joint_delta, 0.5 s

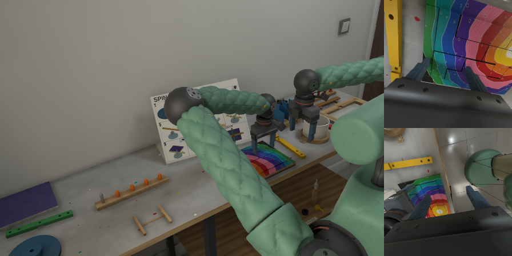R joints 140 71 -115 141 -62 93 -11, 448 -301 183, 0 0 -100, -98 21 0, 85. L joints 118 -3 -112 96 -62 66 75, 614 -291 47, 0 0 -100, 21 98 0, 86. Torso joints 471. Base. Camera -146 741 889, 66 -56 -50, -67 -74 -7

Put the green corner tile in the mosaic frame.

L525511530489527539486500 B500500500
